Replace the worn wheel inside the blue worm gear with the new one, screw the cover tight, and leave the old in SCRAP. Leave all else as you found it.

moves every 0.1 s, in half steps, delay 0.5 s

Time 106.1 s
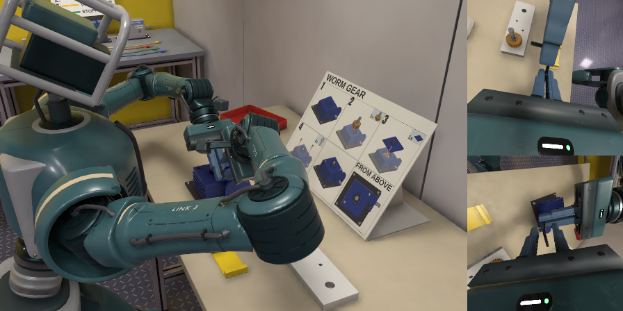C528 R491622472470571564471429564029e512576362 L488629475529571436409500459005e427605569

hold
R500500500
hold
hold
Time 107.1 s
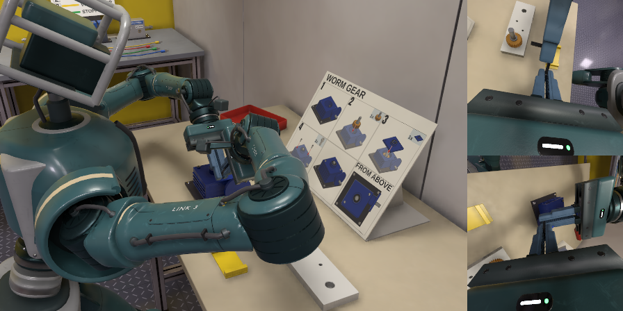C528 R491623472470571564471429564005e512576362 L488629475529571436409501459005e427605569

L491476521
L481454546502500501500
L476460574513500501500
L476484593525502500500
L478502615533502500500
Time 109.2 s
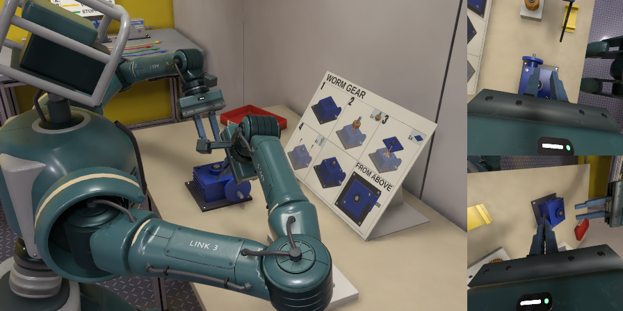C528 R492623472470571564471429564004e519602365 L481624506529584455409510461022e407600573

R474498550451578552500 L476520632533502500500
R474498550453584551500 L477520634533502500500
R475496548455588549500 L477518634535502501500
R476496550456592546500 L477518636536502503500
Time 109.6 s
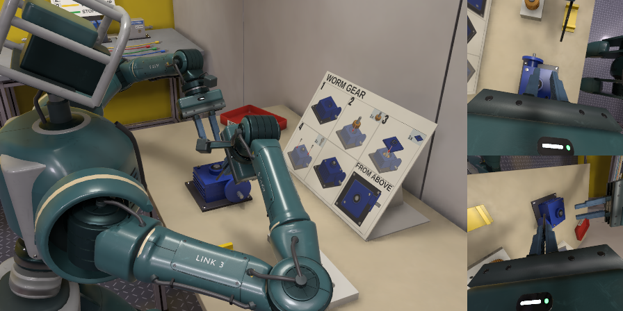C528 R491623473470571564474430566004e520614371 L481624507529585456409511461022e406600573

R476496550457594542500 L477518634535502501500
R474496550459598540500 L478518638535502501500
R473496548461596535500 L477518636536502503500
R475496548463598532500 L478514617532500502500
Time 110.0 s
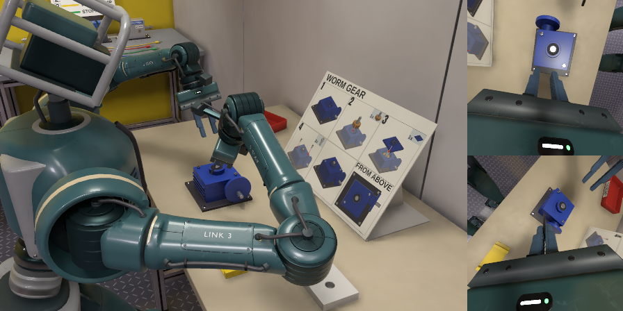C528 R486622483475580554537456582004e523605387 L477628533529592475408520466022e395601574

R475494548466600529500 L488508567519500501500
R473494548467604525500 L496502524
R475494548468602521500
R476494550470604518500
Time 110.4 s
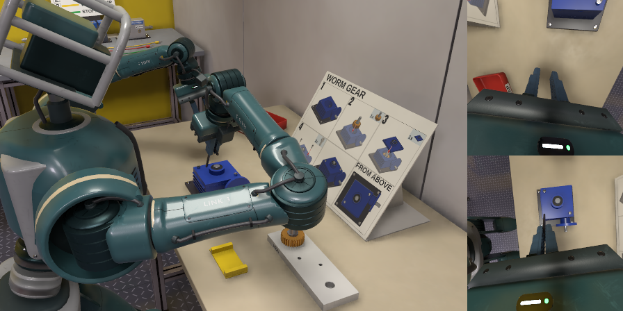C528 R481621493481589541590500543004e522594406 L472631562528596498407527473022e386602573

R476494550472606513500
R475496548473606509500
R476498543475606506500
R481502538478608504500
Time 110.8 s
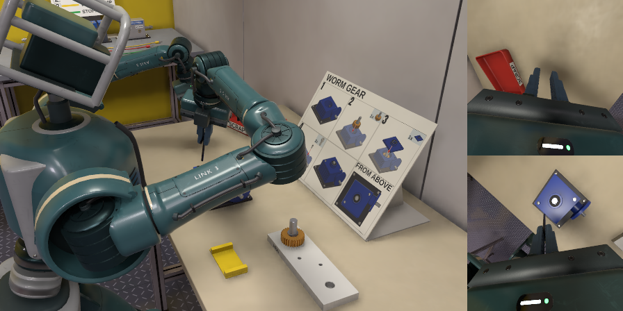C528 R475620504487595529592522469004e514583422 L469633578527596512407529478022e383603572

R489510523481608499500
R496516509483596496500
R499522502489554497500
R500522500498518499500
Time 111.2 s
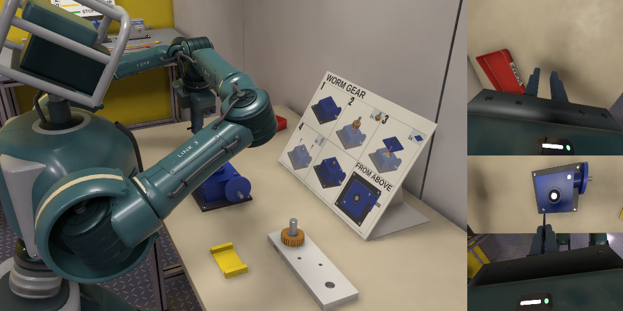C528 R470619514493599515541516410004e501574437 L469633577527596512407529477022e383603572

hold
hold
hold
hold
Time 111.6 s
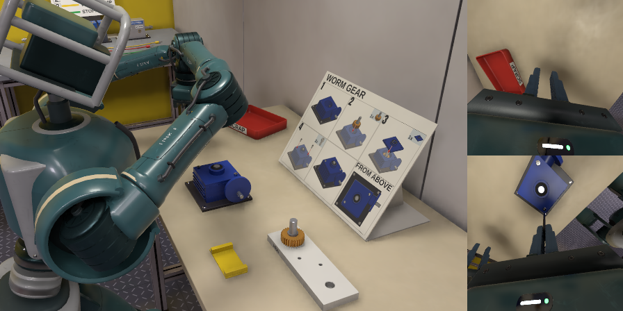C528 R467620520499600503473503404004e489571447 L469633577527595513407529477022e383603572

hold
R505516503498524500500
R510528506498544500500
R507522504500534500500
